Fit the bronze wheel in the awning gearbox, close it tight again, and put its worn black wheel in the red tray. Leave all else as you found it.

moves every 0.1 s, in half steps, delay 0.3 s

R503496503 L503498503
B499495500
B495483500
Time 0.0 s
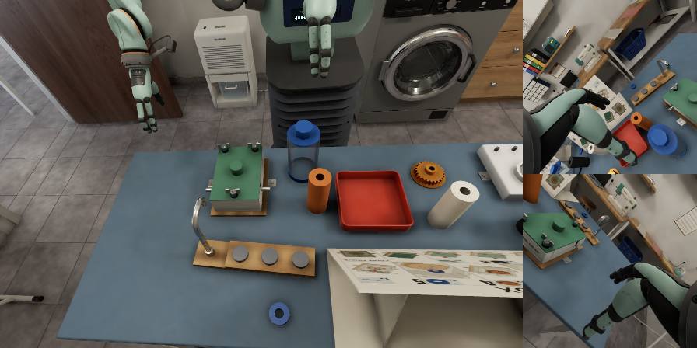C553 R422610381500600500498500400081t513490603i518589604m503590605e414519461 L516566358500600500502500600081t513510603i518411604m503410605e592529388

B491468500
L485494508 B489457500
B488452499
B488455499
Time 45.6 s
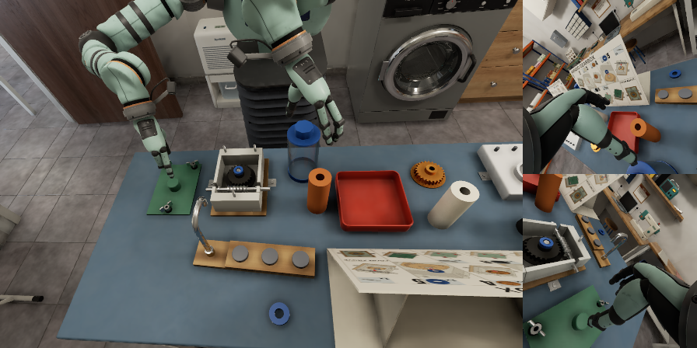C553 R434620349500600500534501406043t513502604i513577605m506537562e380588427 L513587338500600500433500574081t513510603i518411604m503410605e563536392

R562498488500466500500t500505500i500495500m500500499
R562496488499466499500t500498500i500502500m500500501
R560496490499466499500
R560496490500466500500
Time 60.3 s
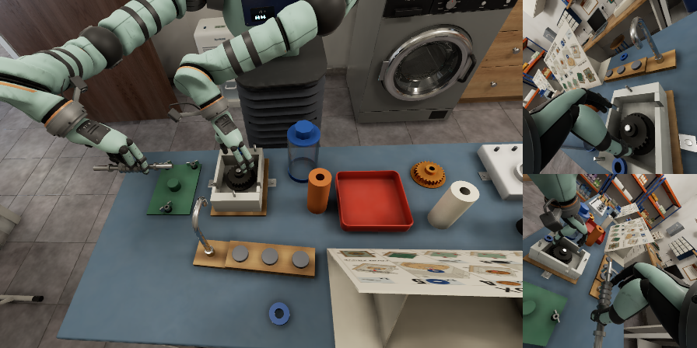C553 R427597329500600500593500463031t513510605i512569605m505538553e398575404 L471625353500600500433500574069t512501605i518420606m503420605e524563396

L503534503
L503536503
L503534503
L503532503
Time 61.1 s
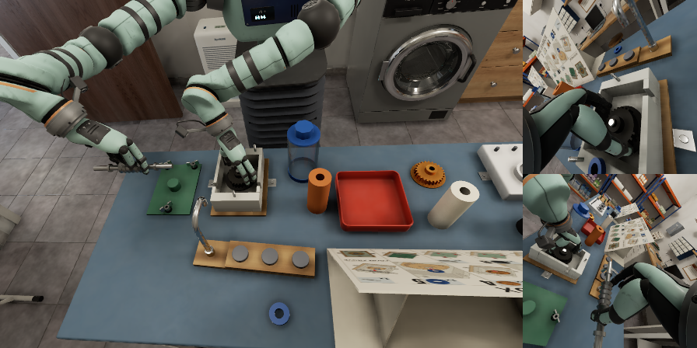C553 R427597329500600500593500463031t513510605i512569605m505538553e398575404 L471637352500600500433500574069t512501605i518420606m503420605e523571397

hold
Lt500498500i500502500m500502500
Lt500495500i500504500m500505500
hold
Lt500496500i500504500m500505500
Lt500501500i500504500m501500500
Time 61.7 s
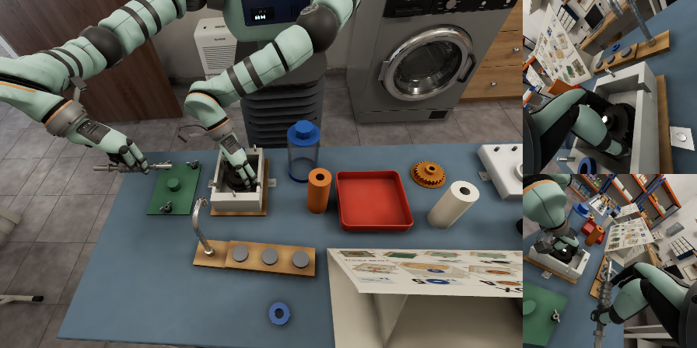C553 R427597329500600500593500463031t513510605i512569605m505538553e398575404 L471640352500600500433500574068t512501605i518421606m503420605e522573398

Li500504500
Lt501488500i499506500m500503499
Lt502473498i499515500m500508499
Lt502463494i499522498m500512499
Lt502465494i499523498
Lt502465493i500524497m500513498
hold
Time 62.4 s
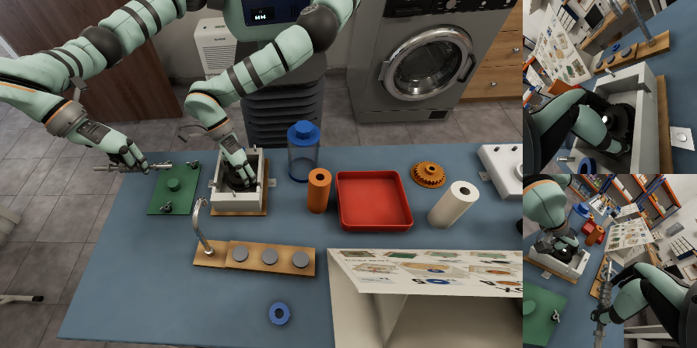C553 R427597329500600500593500463031t513510605i512569605m505538553e398575404 L471640352500600500433500574058t513496605i518426606m504425605e522573398

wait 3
L503482503
L503468503
L503458503
L504448504
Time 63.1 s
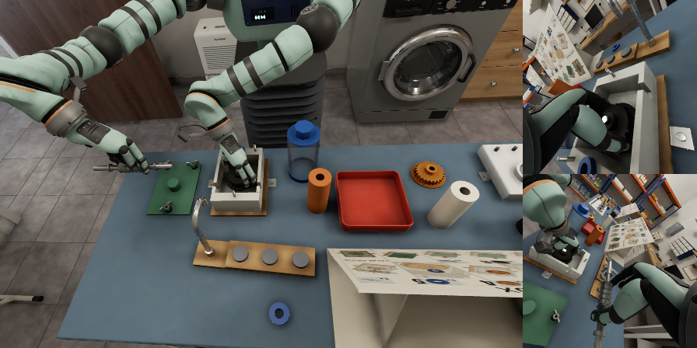C553 R427597329500600500593500463031t513510605i512569605m505538553e398575404 L471640352500600500433500574057t512495605i518426606m504426605e522573398

L503444505
L503440503
L503428503500506500500
L503412503500512500500
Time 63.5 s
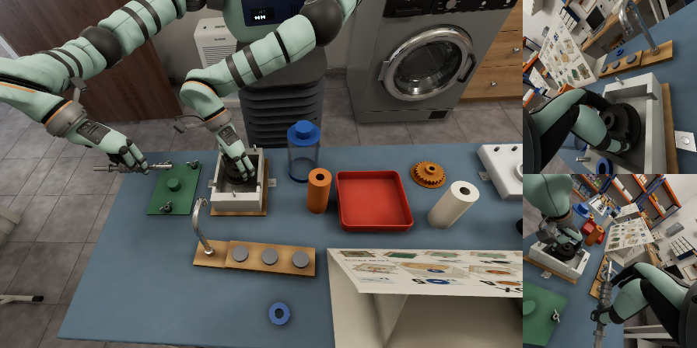C553 R427597329500600500593500463031t513510605i512569605m505538553e398575404 L472631352500600500433500574057t512495605i519426606m504426605e524569396

L503400503500516500500
L509392502500520500500
L527396497500524500500
L548408492501528499500
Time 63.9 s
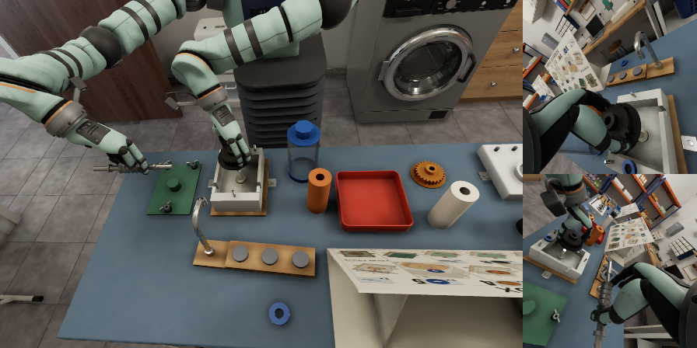C553 R427597329500600500593500463031t513510605i512569605m505538553e398575404 L471616352500600500438500578057t512495605i519426606m504426605e527559395

L574436483501528499500
L596466476500524500500
L606486474500522500500
Rt502511499 L606492474503522500500
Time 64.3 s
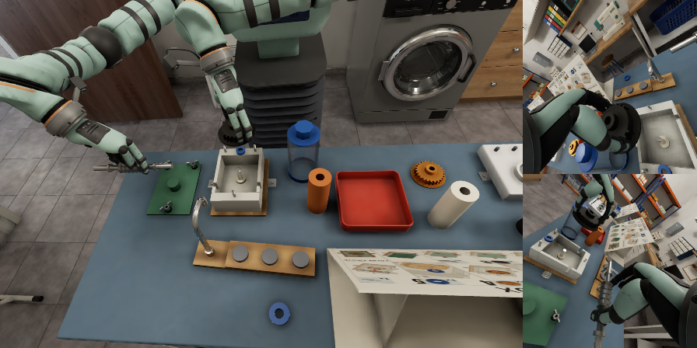C553 R427597329500600500593500463031t513510605i512569605m505538553e398575404 L478596351500600500454500589057t512495605i519426606m504426605e538546393

L606494474501522499500
L608496476500522500500
L605496476500522500500
L605494476501522499500
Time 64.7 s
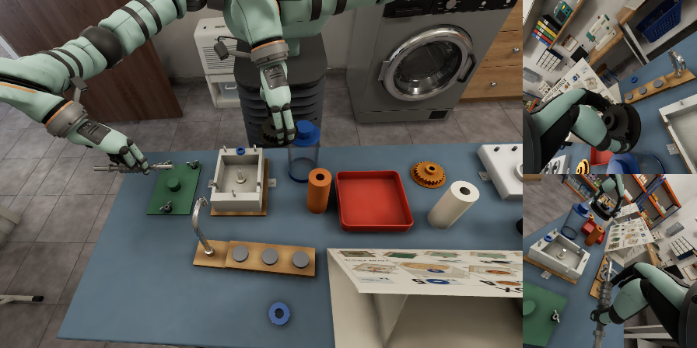C553 R428597329500600500593500463031t513510605i512569605m505538553e398575404 L501593344500600500470500595057t512495605i519426606m504426605e563546389

L605494476501520499500
L606496474500520500500
L603506475500524500500
Rt499512499 L595520478500526500500
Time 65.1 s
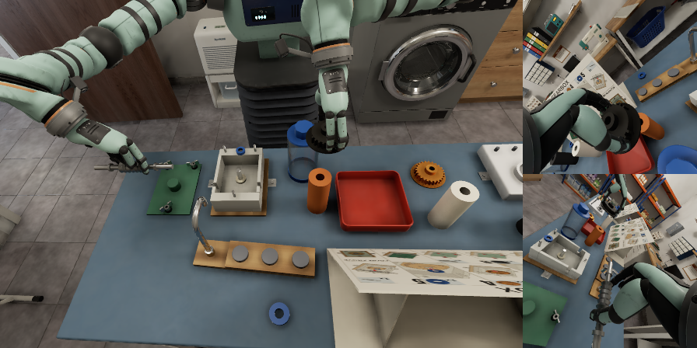C553 R428597329500600500593500463031t514509605i512569605m505538553e398575404 L524593339500600500487500599057t512495605i519426606m504426605e587552393

L573548485500526500500
L548576492499526499500
L524592497499524499500
L507596501500522500500
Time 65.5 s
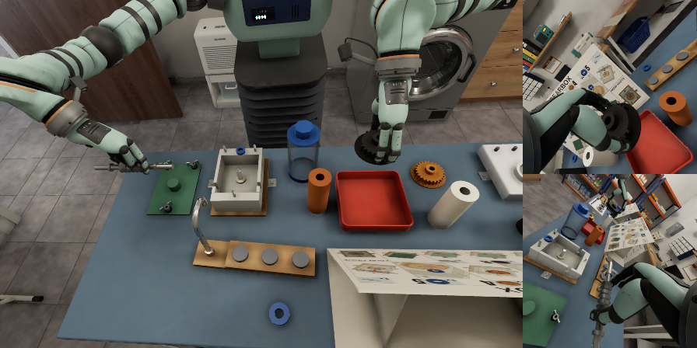C553 R428597329500600500593500463031t514510605i512569605m505538553e398575404 L545598333500600500506500600057t512495605i519426606m504425605e605559402

L499578504500518500500
L497552506500512500500
L499524504500506500500
hold
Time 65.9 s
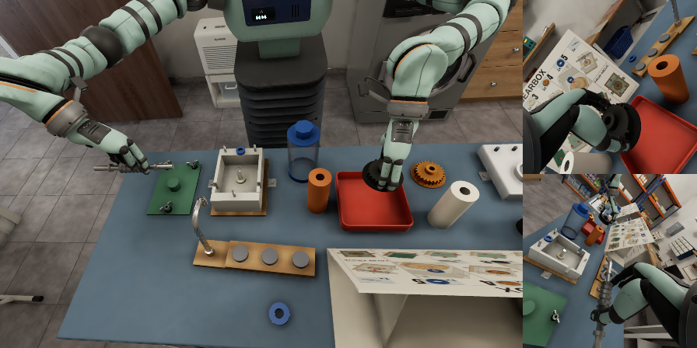C553 R428597329500600500593500463031t513510605i512569605m505538553e398575404 L550619332500600500523500597057t512495605i519426606m504425605e610571406

L499494504
hold
hold
hold
hold
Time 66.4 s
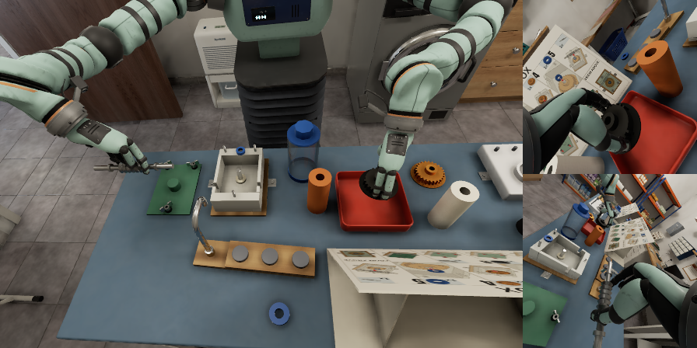C553 R428597329500600500593500463031t513510605i512569605m505538553e398575404 L550625332500600500527500596057t512495605i519426606m504425605e611575406

L497492503t504465493i498524497
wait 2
L500494503
hold
L500506503
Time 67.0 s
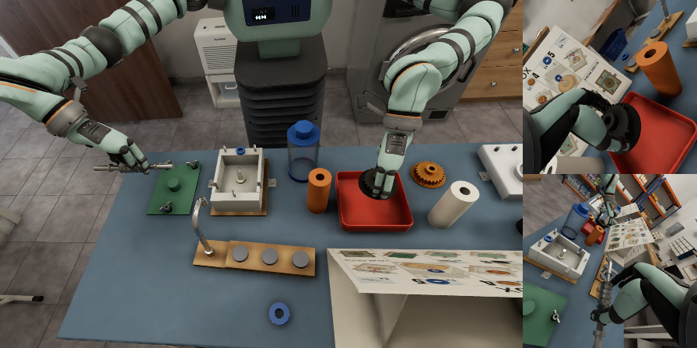C553 R428597329500600500593500463031t513510605i512569605m505538553e398575404 L550624332500600500527500596057t513495605i517426606m503426605e610575406

L500526503
L500546503
L500560503t501465493m501512499
L500560506
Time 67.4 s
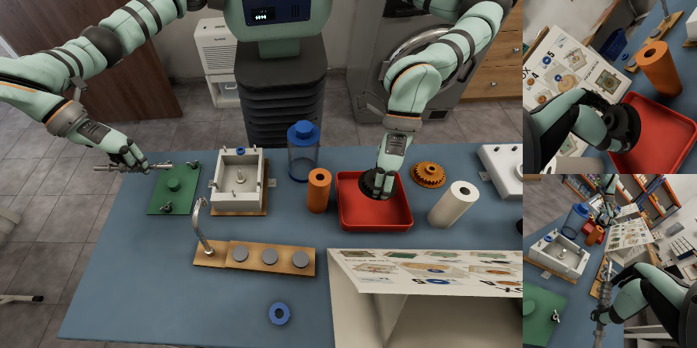C553 R428597329500600500593500463031t513510605i512569605m505538553e398575404 L550626332500600500527500596057t514495605i517426606m503426605e610576406

L500550506
L500534503
L500518503
L500506503
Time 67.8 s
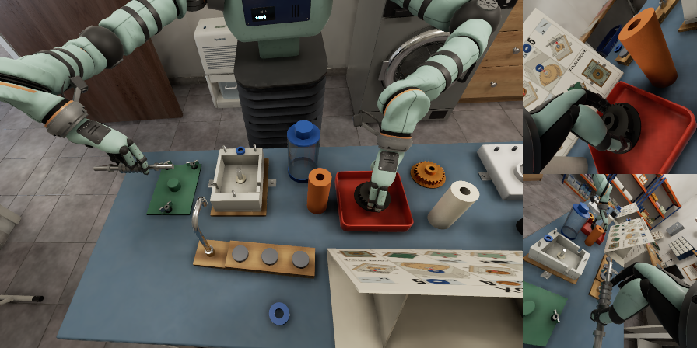C553 R428597329500600500593500463031t513510605i512569605m505538553e398575404 L550639332500600501527499596057t513495605i517426606m504426605e609583406

hold
hold
L500496503
hold
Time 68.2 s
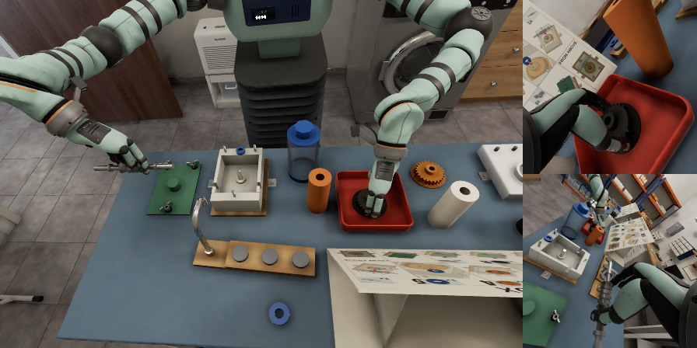C553 R428597329500600500593500463031t513510605i512569605m505538553e398575404 L550645332500600500527500596057t513495605i517426606m504426606e608587407

L500498503t500482498i500512499m500506499
Lt501500500i500501500m500501500
Lt500501500i500499500m500499500
Lt500501500i500498500m500498500
Lt500501500i500498500m500498500
Lt500502500i500497500m500497500
Lt500505500i500496500m500495500
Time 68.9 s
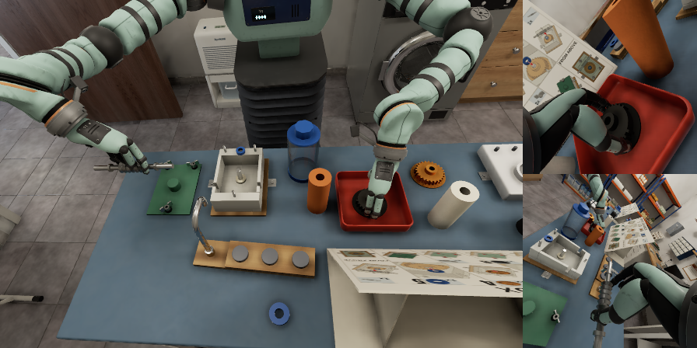C553 R428597329500600500593500463031t513510605i512569605m505538553e398575404 L550645332500600500527500596061t513498605i517424605m504425605e608587407

Lt500503500m500494500
Li500499500m500496500
Lm499500500
L500484503m500502500
L500462503
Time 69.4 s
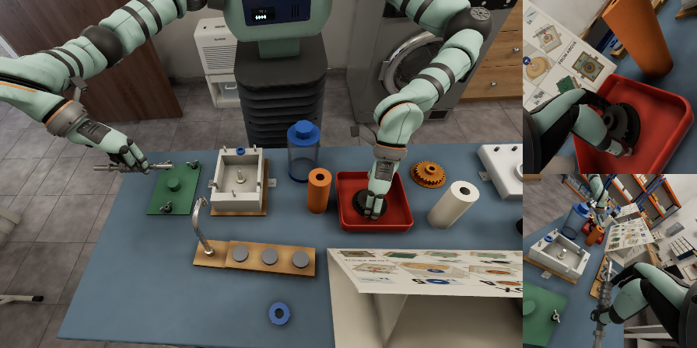C553 R428597329500600500593500463031t513510605i512569605m505538553e398575404 L550645332500600500527500596070t513502605i517420605m504419605e608587407

L502434504500498500500
L500406503499492501500
L500392503500482500500t500503500i500497500m500497500
L504388504500474500500
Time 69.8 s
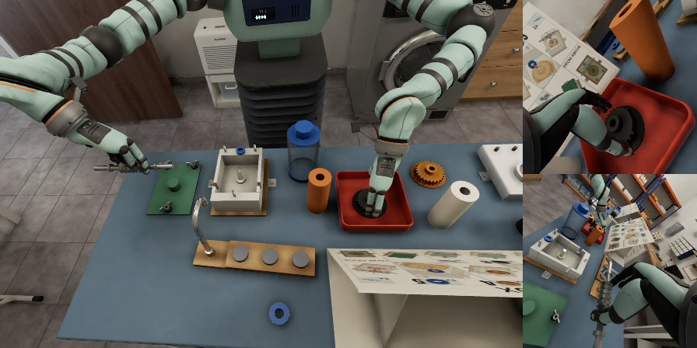C553 R428597329500600500593500463031t513510605i512569605m505538553e398575404 L549640332500600500527500596069t513502605i517420605m503420605e608585406

L518396510500468500500
L539414522500464500500
L564442533500464500500
L586470542503466500500
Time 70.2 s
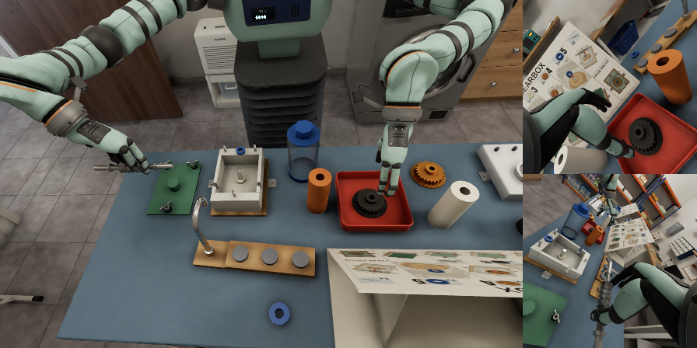C553 R428597329500600500593500463031t513510605i512569605m505538553e398575404 L550617332500600499512501599074t513504605i518417605m503418605e610574405

L596488549503468500500
L600496550501468499500
L596504549501468499500
L590516546500468500500
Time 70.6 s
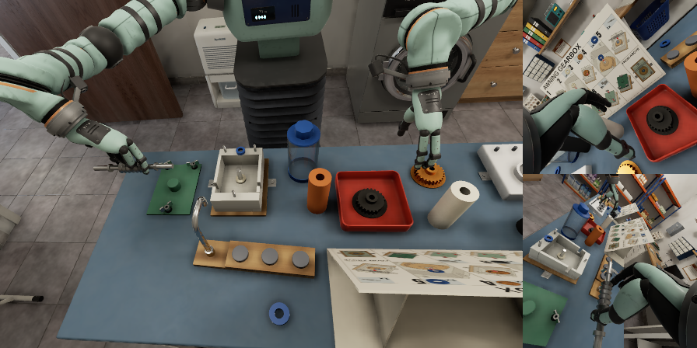C553 R428597329500600500593500463031t513510605i512569605m505538553e398575404 L565607340500600500486500599075t513505605i518417605m503417605e617565412

L570542536500466500500
L539574522503466500500
L518582510503472500500
L507566504501478499500
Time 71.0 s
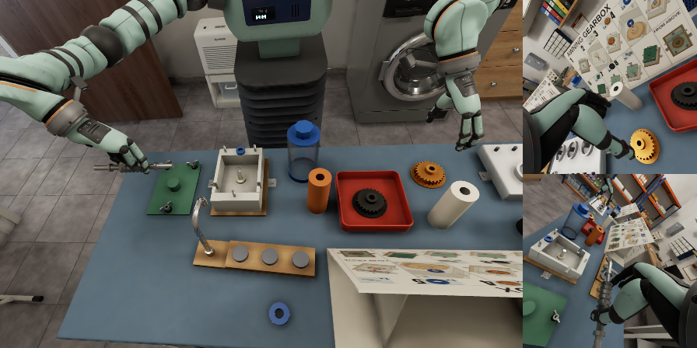C553 R428597329500600500593500463031t513510605i512569605m505538553e398575404 L585610350500600499462501593075t513505605i518417605m503417605e627560427

L502542504499486499500
L499516504
hold
hold
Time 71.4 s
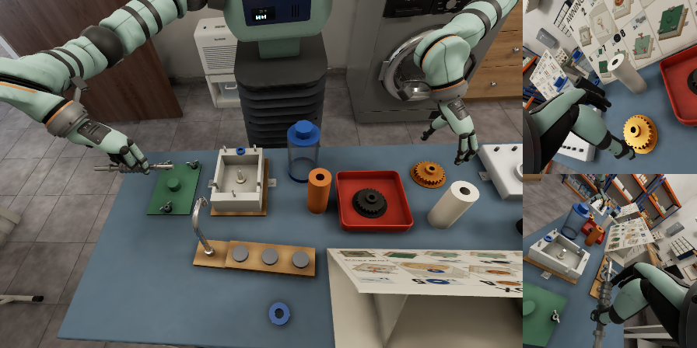C553 R428597329500600500593500463031t513510605i512569605m505538553e398575404 L589626351500600500445499583075t513505605i518417605m503417605e627566426

hold
L504518498
L507536495e492514488
L505544497e492520488
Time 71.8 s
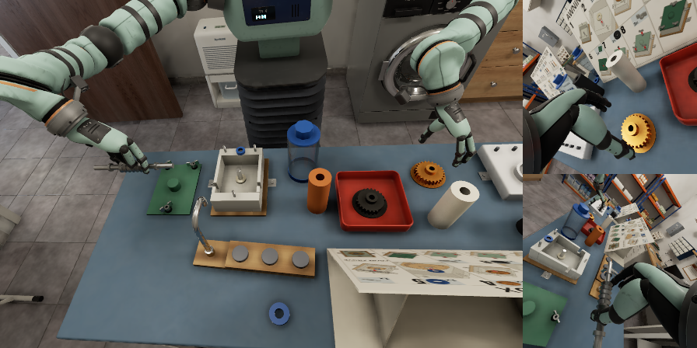C553 R428597329500600500593500463031t513510605i512569605m505538553e398575404 L589627352500600500444500583075t513505605i518417605m503417605e627567425

L504544498500500500500
L501542501
L500540503
L500534503
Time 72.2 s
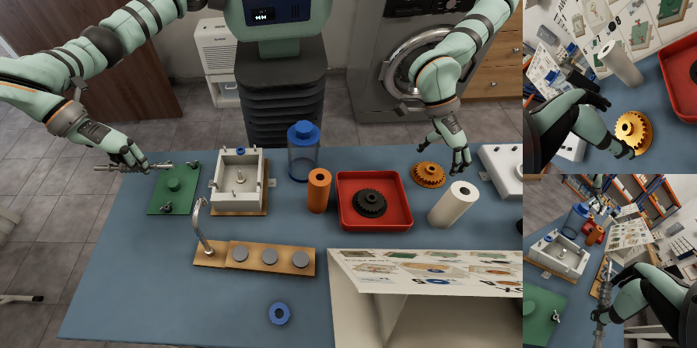C553 R428597329500600500593500463031t513510605i512569605m505538553e398575404 L590636351500600500444500583075t513505605i518417605m503417605e626570424

L500528503
L500516503
hold
hold
